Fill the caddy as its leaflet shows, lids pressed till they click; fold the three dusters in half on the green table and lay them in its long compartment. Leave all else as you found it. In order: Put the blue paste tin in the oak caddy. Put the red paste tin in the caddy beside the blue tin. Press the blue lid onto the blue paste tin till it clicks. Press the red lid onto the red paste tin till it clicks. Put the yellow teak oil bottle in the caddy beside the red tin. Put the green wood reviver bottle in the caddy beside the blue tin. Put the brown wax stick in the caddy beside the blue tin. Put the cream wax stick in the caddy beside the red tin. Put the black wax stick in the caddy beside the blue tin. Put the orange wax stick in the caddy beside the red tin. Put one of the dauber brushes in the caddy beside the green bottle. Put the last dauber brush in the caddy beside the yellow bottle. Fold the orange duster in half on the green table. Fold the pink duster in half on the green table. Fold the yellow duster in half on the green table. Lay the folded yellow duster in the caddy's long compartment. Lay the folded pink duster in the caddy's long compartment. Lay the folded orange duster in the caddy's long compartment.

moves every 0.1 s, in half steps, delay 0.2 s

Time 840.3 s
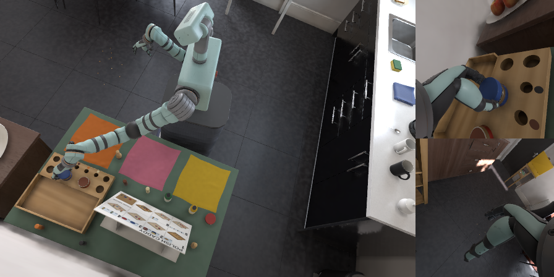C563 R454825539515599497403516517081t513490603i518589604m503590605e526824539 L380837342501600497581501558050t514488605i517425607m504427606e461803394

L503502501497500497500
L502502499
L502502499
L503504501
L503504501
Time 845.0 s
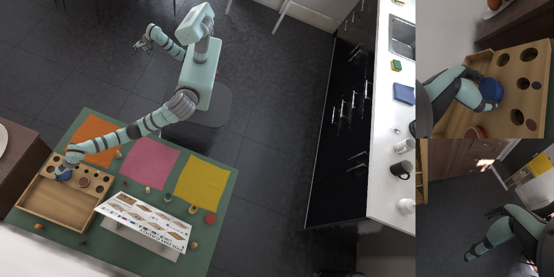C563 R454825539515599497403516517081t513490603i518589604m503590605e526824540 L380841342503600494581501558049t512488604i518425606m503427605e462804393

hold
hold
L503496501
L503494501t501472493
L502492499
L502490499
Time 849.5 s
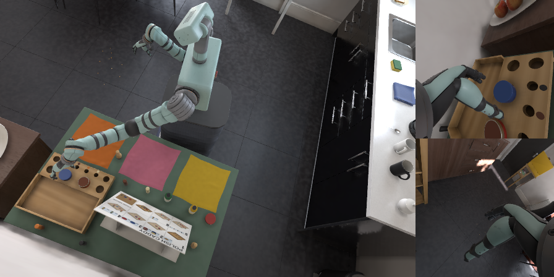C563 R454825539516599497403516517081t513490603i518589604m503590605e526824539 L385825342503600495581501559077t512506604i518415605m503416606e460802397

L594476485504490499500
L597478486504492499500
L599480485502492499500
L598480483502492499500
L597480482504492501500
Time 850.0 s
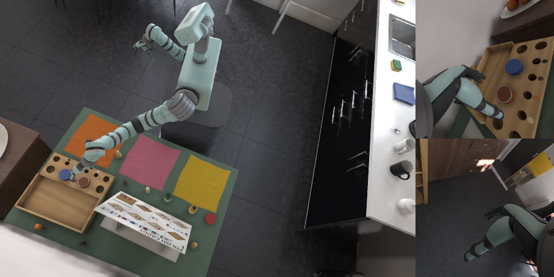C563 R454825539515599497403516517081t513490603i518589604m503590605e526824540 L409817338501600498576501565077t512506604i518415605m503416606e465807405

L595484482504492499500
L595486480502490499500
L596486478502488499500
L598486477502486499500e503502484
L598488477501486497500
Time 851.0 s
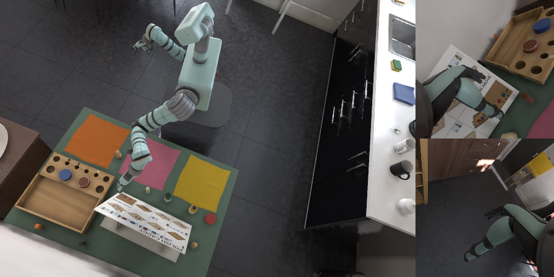C563 R454825539515599497403516517081t513490603i518589604m503590605e527824540 L462810327499600500560500580077t512506604i518415605m503416606e467809401

L597494473499486498500
L597494473499486498500e510494437
L595494474499484498500
L597494473501484497500
L597494473501486497500
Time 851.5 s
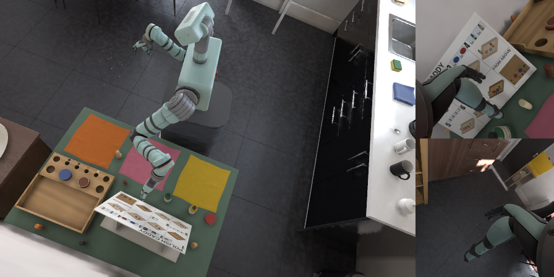C563 R454825539515599497403516517081t513490603i518589604m503590605e527824540 L488810320499600500549500587077t512506604i518415605m503416606e467806386

L595496474499484498500
L595498474499484498500
L596496471499484498500e553500438
L596498471499484498500e561504443
L597500473500486500500e565502448
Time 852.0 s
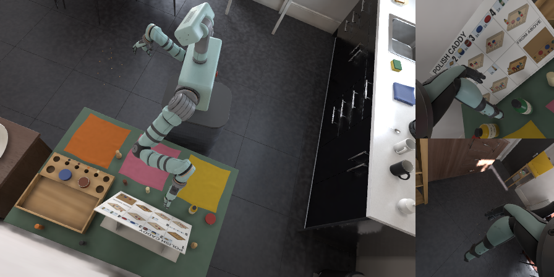C563 R454825538515599497403516517081t513490603i518589604m503590605e526824540 L511809313500600500536500593077t512506604i518415605m503416606e473802367

L596502471500490500500
L594504472499490498500
L594506472499490498500
L593508470499490498500
L592514471499490496500e597530499
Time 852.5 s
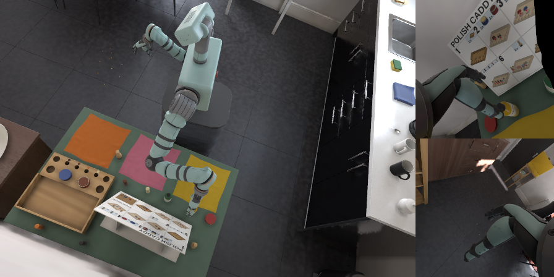C563 R454825538515599497403516517081t513490603i518589604m503590605e526824540 L540811305499600501524499597077t512506604i518415605m503416606e492802352

L586528473497490497500e608546525
L576544476497490499500e610554549
L558564484e603556573
L537582492e589552586
L520582497e568540582
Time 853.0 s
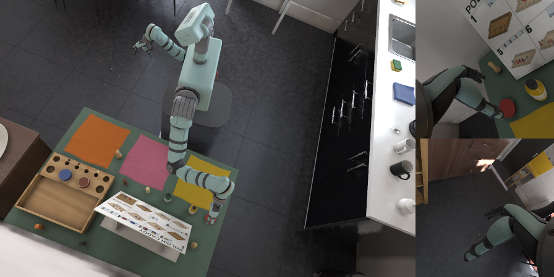C563 R454825538515599497403516517081t513490603i518589604m503590605e526824540 L563818296500600501516499599077t512506604i518415605m503416606e518810354

L511572502e549526568
L505552502e531516547
L503532501e518508528
L501514502e509504514
Le504502507
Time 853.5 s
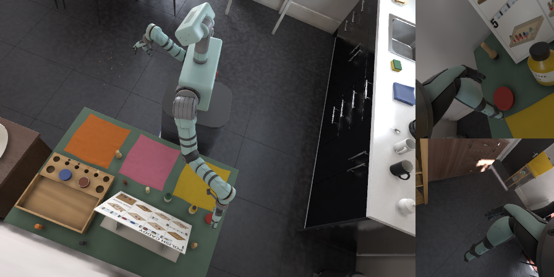C563 R454825538515599497403516517081t513490603i518589604m503590605e526824540 L569838295500600501515499599077t512506604i518415605m503416606e535819372

L501498502
hold
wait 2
L498498501
L496496501
hold
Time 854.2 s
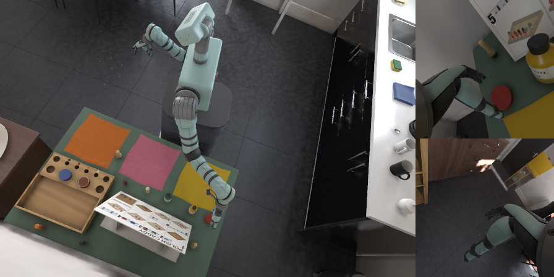C563 R454825538515599497403516517081t513490603i518589604m503590605e526824540 L569840295500600500515500599077t512506604i518415606m503416606e537819374

hold
hold
L500500500t500495500i500504500m500504500
L500502500e508500506
L501504502i500504500m500504500e512500511
L501506502t500494501i500503501e510502509
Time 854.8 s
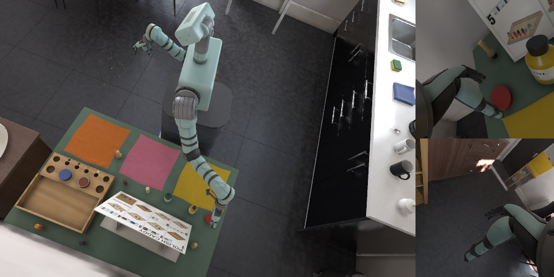C563 R454825538515599497403516517081t513490603i518589604m503590605e526824540 L569840295500600500515500599077t512505604i518415606m503416606e536819374

L501508502t500501500i500501500e509502508
L500508500t500501500e507500508
L500508500e504500505
L501508502
L501508502
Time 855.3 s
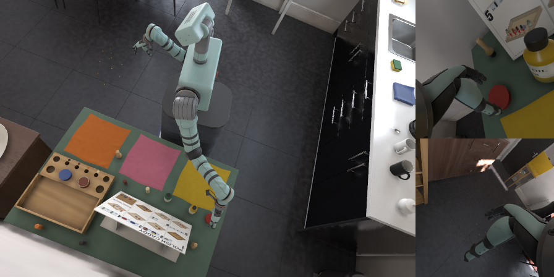C563 R454825538515599497403516517081t513490603i518589604m503590605e526824540 L569842295500600500515500599066t513499605i518421606m503420606e539820377

L500508500
L500508500
L498508501
L498508501
L501508502
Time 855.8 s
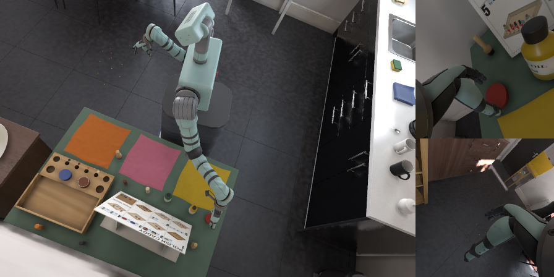C563 R454825538515599497403516517081t513490603i518589604m503590605e526824540 L569846295500600500515500599068t513501605i518420606m503420606e539820378

L501508502
L500508500
L500508500
L501508502
L501508502
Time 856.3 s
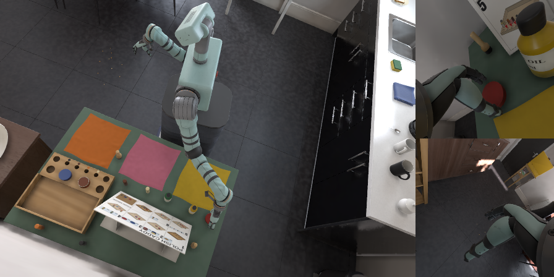C563 R454825538515599497403516517081t513490603i518589604m503590605e526824540 L569849295500600500515500599068t513501605i518420606m503420606e539820378

L498506501
L498504501
hold
hold
hold
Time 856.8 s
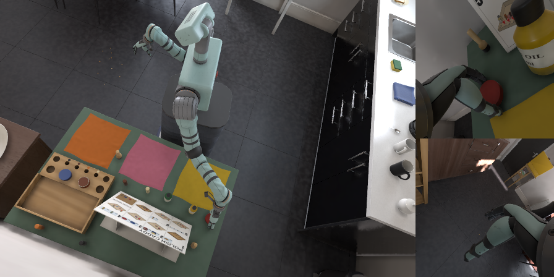C563 R454825538515599497403516517081t513490603i518589604m503590605e526824540 L569852295500600500515500599068t513501605i518420606m503420606e539821379

Lt500496500i500504500m500505500
hold
Lm500505500
Lt500497500i500503500m500505500
Lt500497500i500504500m500505500
Lt500497500m500505500
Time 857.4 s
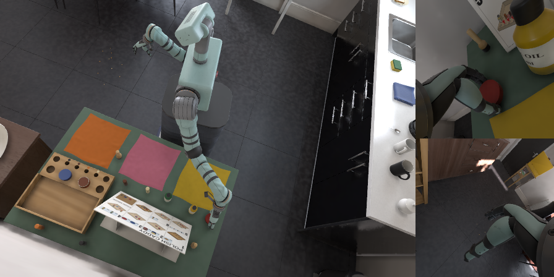C563 R454825538515599497403516517081t513490603i518589604m503590605e526824540 L569852295500600500515500599059t513497605i518424606m503425606e539821379

Lt500497500i500504500m500505500
Lt500502500i500504500m500500499
Li500504500
Lt500496500i500501500m500502500
Lt501483499i499507499m500506499
Lt502472497i499513499m501509499
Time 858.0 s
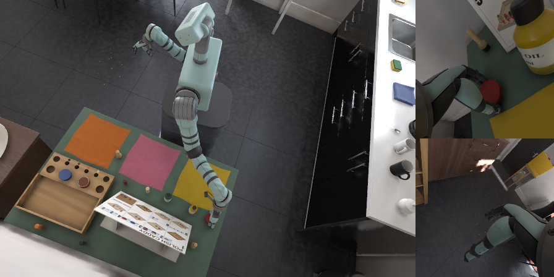C563 R454825538515599497403516517081t513490603i518589604m503590605e526824540 L569852295500600500515500599055t513497605i518430606m503429605e539821379

Lt502471496i499516498m501510498
Lt501471495i500518497m501512498
Lt501472495
hold
hold
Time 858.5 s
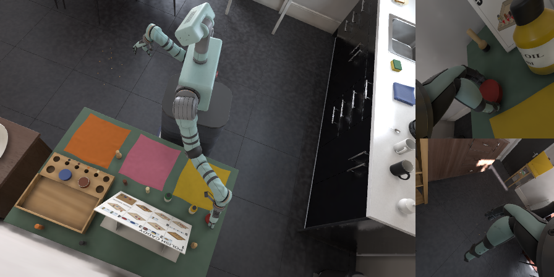C563 R454825538515599497403516517081t513490603i518589604m503590605e526824540 L569852295500600500515500599050t513493605i518430605m503430605e539821379

L501484502
L501468502
L500442500e501494485
L502416499e518488483
L500406500501498502500e538484487
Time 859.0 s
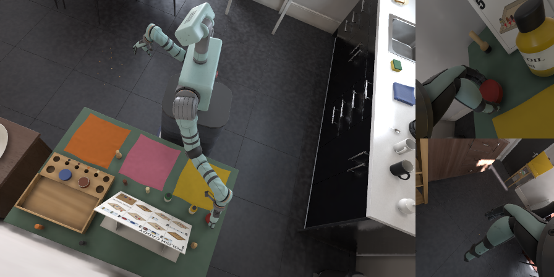C563 R454825538515599497403516517081t513490603i518589604m503590605e526824540 L569849295500600500515500599050t513493605i519431605m504431605e539820379

L499406503e550480491
L491410505e549478494
L478414510500502500500e532482489
L455428517500506500500e509492490
L436446524501508502500e494502496
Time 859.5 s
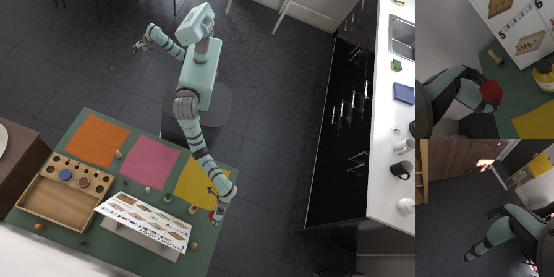C563 R454825538515599497403516517081t513490603i518589604m503590605e526824540 L568827295500600500514500599050t513493605i519431605m504431605e548816376

L423466528501508502500e483508506
L416480533501510502500e475514513
L414488533501510502500e471516514
L414492532503508501500e470516512
L414494532503508501500e470514510
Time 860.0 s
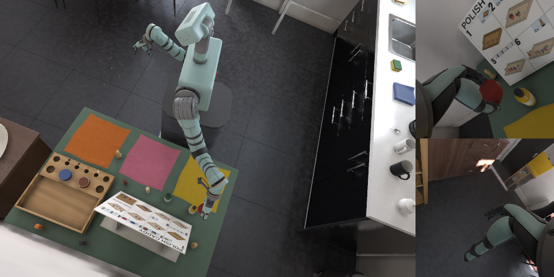C563 R454825538515599497403516517081t513490603i518589604m503590605e526824540 L550813302500600499520500598050t513493605i519431605m504431605e546817376

L413494530501508502500e468514511
L412494528501510502500e467512507
L412496528501514502500e466510505
L412498528501514502500e461510505
L412498526501514502500e459508503
